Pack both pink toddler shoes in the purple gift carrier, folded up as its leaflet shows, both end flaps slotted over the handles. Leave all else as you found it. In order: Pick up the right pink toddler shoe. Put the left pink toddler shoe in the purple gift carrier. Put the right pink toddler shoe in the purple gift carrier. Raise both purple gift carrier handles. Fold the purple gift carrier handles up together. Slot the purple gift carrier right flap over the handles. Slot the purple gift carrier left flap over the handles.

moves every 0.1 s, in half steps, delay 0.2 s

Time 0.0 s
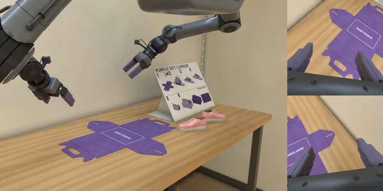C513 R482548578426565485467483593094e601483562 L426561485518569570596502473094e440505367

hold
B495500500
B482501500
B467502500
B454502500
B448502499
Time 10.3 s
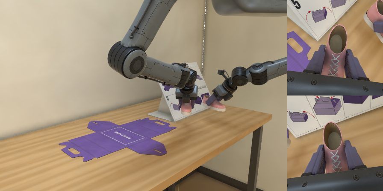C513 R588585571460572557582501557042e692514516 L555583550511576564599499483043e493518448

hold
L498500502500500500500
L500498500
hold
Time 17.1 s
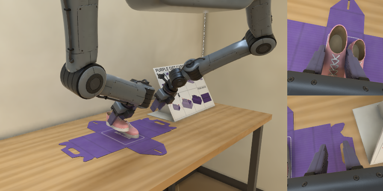C513 R518590561457579545573500569035e616504507 L472594520455576547572500569043e465526421

L500530500500500500510
L502516500500500500509
L500504500
hold
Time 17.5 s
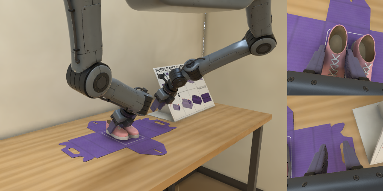C513 R518590561457579545573500569035e616504507 L472603521455576547572500569043e469526422

hold
hold
hold
hold
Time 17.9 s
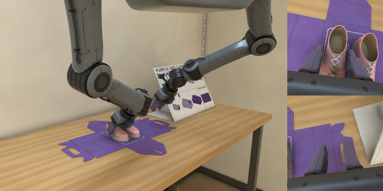C513 R518590561457579545572500569035e616504507 L472603521455576547572500569052e469526422

hold
hold
L500500498
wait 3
R503506505 L505466495
R508510509 L505434487500500500497
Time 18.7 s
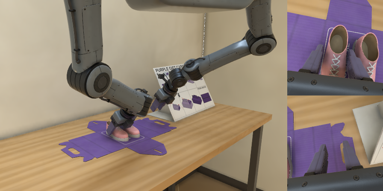C513 R518590561457579545572500569035e616504507 L471603520455576547572500569052e469526422

R510512510 L488434470
R510512510 L466450452
R508512509 L445476440498500498500e444504438
R508514509500500500497 L431498435498500498491
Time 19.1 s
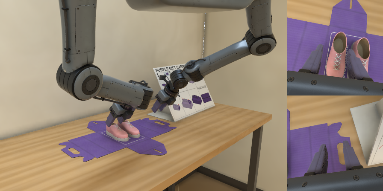C513 R520592563457579545573500569035e616504507 L470591516455576547572500569052e463527418

R510512508 L425506432498500498500
R510512508 L425504432498500498496
R510512510 L425504432
R510512510 L427506433500500498497
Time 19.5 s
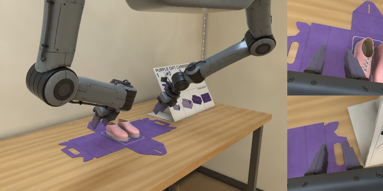C513 R521594565457579545572500569032e615505507 L455590501456578546572500569038e450527403

R510512510 L429512435
R510512510 L434518436498500498500e471474428
R508512511 L444534444
R508512509 L457544458
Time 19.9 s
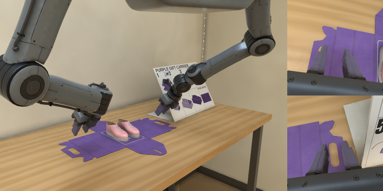C513 R524597567457579545572500569032e615505507 L440592487457578545572500569035e439522386

R505506505 L475532477
hold
hold
L502500500
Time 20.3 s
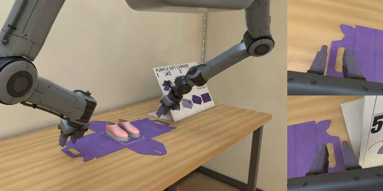C513 R525599568457579545572500569032e614505508 L431599479458579544572500569035e436518377

R500502500
L500500500
R500510500 L500510500
R500526502 L498526500
